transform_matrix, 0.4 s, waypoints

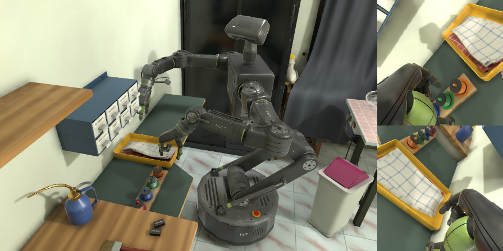R 540 43 851, 13 -4 -99, 29 96 0, 36, tips 15 12 124, 15 82 125, 6 44 74, -10 40 66, -21 39 60. L 400 383 856, 6 16 -99, -92 38 0, 37, tips 15 -11 124, 15 -82 125, 6 -44 74, -10 -40 66, -21 -40 59. Base. Camera 352 1298 1574, -3 -85 -53, -100 3 0
right matrix: -0.947 0.294 0.133 0.540 0.292 0.956 -0.037 0.043 -0.137 0.004 -0.991 0.851; gripper: 0.036; thumb: 0.015 0.012 0.124; index: 0.015 0.082 0.125; middle: 0.006 0.044 0.074; ring: -0.010 0.040 0.066; little: -0.021 0.039 0.060
left matrix: -0.376 -0.925 0.063 0.400 -0.911 0.381 0.159 0.383 -0.171 0.002 -0.985 0.856; gripper: 0.037; thumb: 0.015 -0.011 0.124; index: 0.015 -0.082 0.125; middle: 0.006 -0.044 0.074; ring: -0.010 -0.040 0.066; little: -0.021 -0.040 0.059
base: 0.000 0.000 0.000

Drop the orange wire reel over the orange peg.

done
